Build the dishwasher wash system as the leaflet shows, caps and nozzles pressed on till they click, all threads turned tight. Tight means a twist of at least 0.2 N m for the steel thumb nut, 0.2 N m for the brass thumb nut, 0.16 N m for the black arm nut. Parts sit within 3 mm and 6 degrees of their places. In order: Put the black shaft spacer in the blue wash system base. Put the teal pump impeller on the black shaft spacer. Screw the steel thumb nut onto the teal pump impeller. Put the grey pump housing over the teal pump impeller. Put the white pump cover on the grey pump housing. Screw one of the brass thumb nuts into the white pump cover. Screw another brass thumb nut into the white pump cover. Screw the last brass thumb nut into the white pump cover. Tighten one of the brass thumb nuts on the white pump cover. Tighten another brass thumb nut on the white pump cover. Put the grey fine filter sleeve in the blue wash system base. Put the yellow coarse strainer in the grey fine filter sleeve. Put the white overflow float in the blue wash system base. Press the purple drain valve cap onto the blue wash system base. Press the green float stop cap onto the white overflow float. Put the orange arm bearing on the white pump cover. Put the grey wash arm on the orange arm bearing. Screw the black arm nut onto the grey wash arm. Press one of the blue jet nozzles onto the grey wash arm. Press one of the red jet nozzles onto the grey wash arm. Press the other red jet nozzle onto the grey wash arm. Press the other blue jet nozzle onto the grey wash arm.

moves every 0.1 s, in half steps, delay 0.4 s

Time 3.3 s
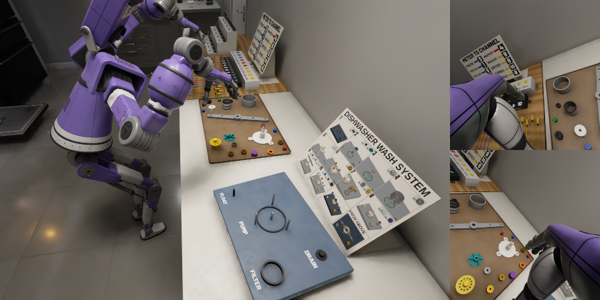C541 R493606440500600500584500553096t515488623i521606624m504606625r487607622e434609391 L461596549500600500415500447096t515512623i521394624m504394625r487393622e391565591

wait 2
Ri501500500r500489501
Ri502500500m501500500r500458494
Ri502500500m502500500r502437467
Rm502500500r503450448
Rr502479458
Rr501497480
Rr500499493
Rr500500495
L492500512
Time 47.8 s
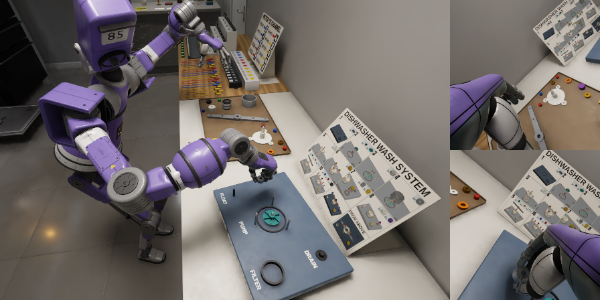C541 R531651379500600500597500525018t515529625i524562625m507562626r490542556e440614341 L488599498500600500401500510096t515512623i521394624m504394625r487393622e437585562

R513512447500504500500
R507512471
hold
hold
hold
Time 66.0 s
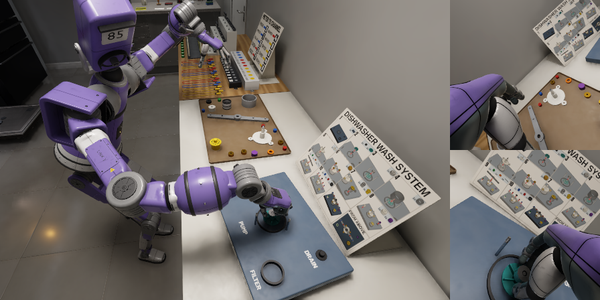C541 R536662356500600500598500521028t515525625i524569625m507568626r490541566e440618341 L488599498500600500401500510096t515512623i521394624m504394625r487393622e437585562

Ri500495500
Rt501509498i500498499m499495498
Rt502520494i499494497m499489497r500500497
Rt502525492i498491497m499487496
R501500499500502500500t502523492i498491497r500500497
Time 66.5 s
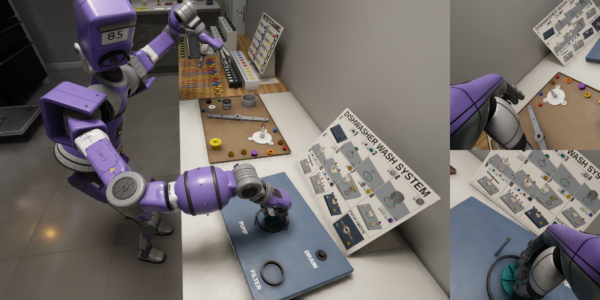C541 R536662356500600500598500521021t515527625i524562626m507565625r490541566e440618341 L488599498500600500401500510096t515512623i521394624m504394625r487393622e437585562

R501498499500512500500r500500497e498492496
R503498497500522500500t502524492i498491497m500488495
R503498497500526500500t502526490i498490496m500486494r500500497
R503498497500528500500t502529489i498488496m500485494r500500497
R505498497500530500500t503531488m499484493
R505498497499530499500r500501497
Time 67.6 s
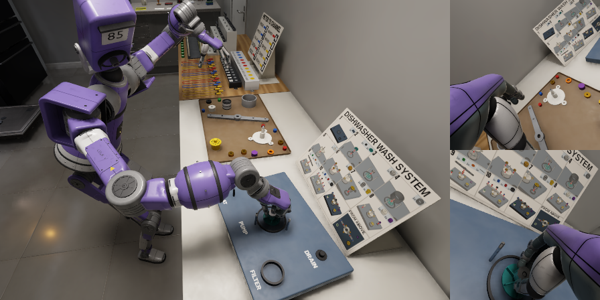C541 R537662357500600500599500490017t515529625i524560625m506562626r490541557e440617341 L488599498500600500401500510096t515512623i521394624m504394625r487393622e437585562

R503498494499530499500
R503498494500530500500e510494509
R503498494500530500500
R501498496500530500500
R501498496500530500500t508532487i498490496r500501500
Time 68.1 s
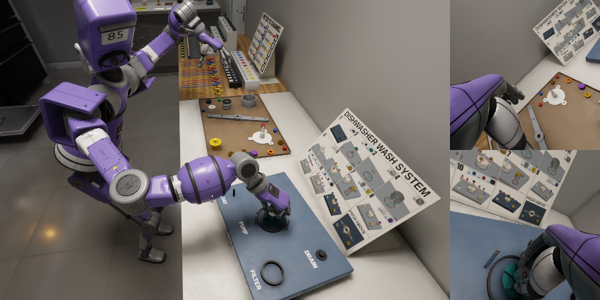C541 R537662357500600500594500465017t513529625i524560625m507563626r490542556e442617343 L488599498500600500401500510096t515512623i521394624m504394625r487393622e437585562

R500498494499530499500
R500498494499528499500
R500498494500528500500t511531487
R500498494499530501500
R500498494499530501500
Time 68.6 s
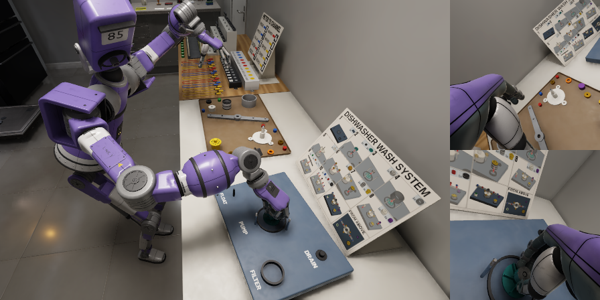C541 R537662356500600501582500443016t510529624i524559625m507563626r490543556e445617345 L488599498500600500401500510096t515512623i521394624m504394625r487393622e437585562

R500498494500530500500
R500498494500530500500t512531488
R500498494500530500500
R500498494500530500500
R498498496499530501500t513532487e520490523
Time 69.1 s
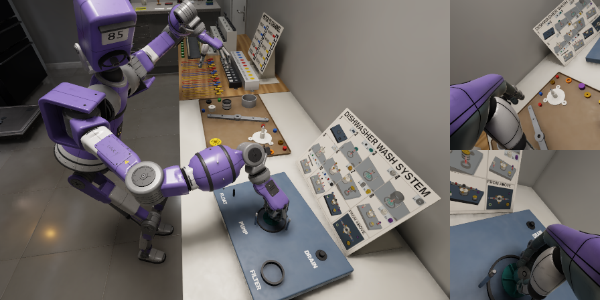C541 R537662356500600500564500423016t511530624i524560625m507563626r490543556e449617351 L488599498500600500401500510096t515512623i521394624m504394625r487393622e437585562

R498498496499532501500
R498498496500532500500
R498498496500530500500
R498498496500528500500t515532487i497489496m498484493
R498498496499520501500
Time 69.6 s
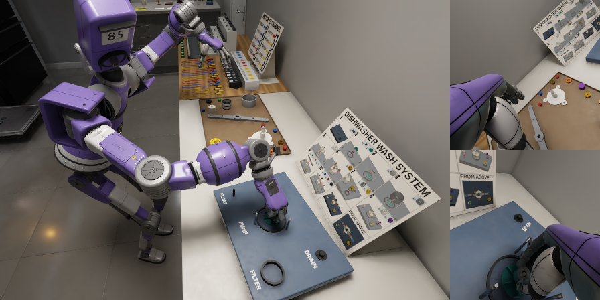C541 R537662356500600500542500409016t511530624i524560625m508563626r490543556e454616357 L488599498500600500401500510096t515512623i521394624m504394625r487393622e437585562

hold
Rt517532486m498484492
hold
R498498496500502500500t513525491i498491497m499487494
R497498497500500500500t504509498i499497499m500496499
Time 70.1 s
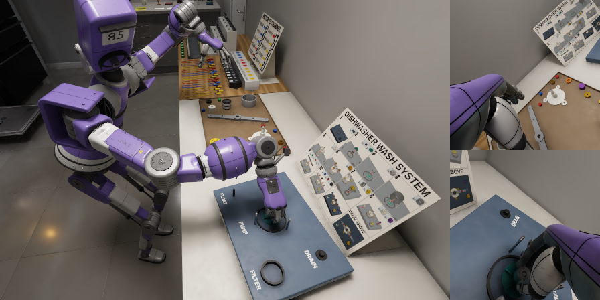C541 R537662356500600500523500403017t510530624i524560625m507563626r490543556e457616362 L488599498500600500401500510096t515512623i521394624m504394625r487393622e437585562

R497498500500496500500t499500500i500501500m501501500
R497496500t499499500i500501500m500501500
R499496501500496500500t500499500i500501500m500502500
R499496501500472500500t500498500i500501500m500502500
R499498501500442500500t501495500i500505500m500505500r500499502
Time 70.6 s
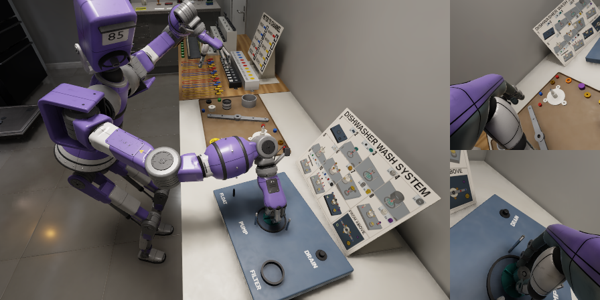C541 R537662356500600500523500403018t511529624i524561625m507563626r490543556e457616362 L488599498500600500401500510096t515512623i521394624m504394625r487393622e437585562

R499500499500426500500t503493500i499510500m500507499r500499505
R500500500501420501500t504495500m499506499r500497506e450496439
R500500500501418501500t503498500i500504500m499503500r500498507
R500500500501426499500t502500500m499500500
R500504500501452499500i500499500r500500503
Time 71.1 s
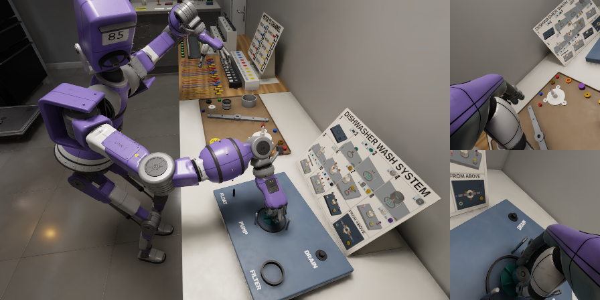C541 R536661356500600499551499414028t511524624i524566625m507568626r490543557e450617352 L488599498500600500401500510096t515512623i521394624m504394625r487393622e437585562

R500504500
Rr500500501
hold
hold
Rt500503500i500497500m500497500
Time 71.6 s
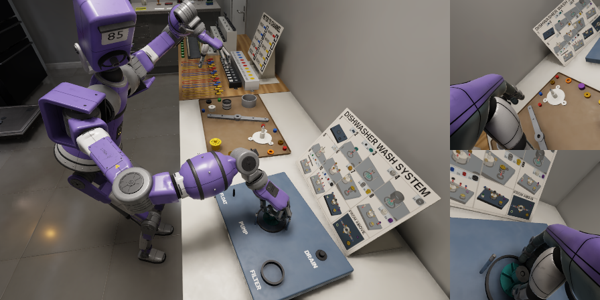C541 R536662356500600500590500457036t515521624i524572625m506572625r490540565e442617343 L488599498500600500401500510096t515512623i521394624m504394625r487393622e437585562

Rt500505500i500495500m500495500
Rt500505500i500495500m500495500
Rt500505500i500495500m500495500
Rt500505500i500495500m500495500
Rt500505500i500495500m500495500
Rt500499500i500495500m500494500
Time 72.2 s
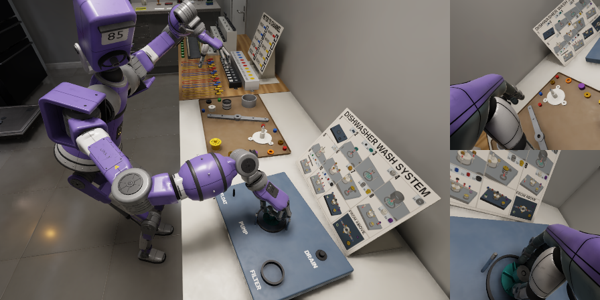C541 R536662356500600500590500456028t515525624i524568625m506568625r490540566e442617343 L488599498500600500401500510096t515512623i521394624m504394625r487393622e437585562

Rt501506498i500497499m500497498
Rt502518494i499493497m500493496r500500498
Rt503529490i498488496m500488494r500500497
R500498500500502500500t503530488i497487495m499487494
R503498500500512500500t503529489i497486495m499486494r500500497
R504498498500524500500r500500497
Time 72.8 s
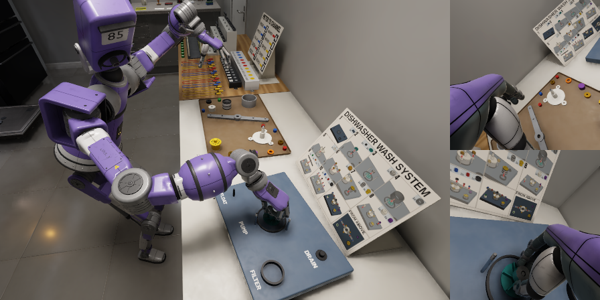C541 R536662356500600500590500456019t515528624i524562626m506563625r490540566e442617343 L488599498500600500401500510096t515512623i521394624m504394625r487393622e437585562

R505498497500530500500
R505498494500532500500t505529488r500500497
R504498496500532500500
R503498494499530499500t508530488i498489496r500501497
R501498493499532499500e519492517
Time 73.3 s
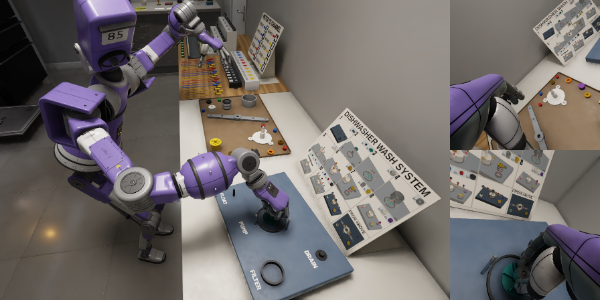C541 R537662356500600500584500446017t513530624i523561625m506562625r490540561e444617345 L488599498500600500401500510096t515512623i521394624m504394625r487393622e437585562

R501498493500532500500t512530488
R501498493500532500500r500501499
R498498493499534501500t515531488
R498498493497534500500
R501498496499532499500
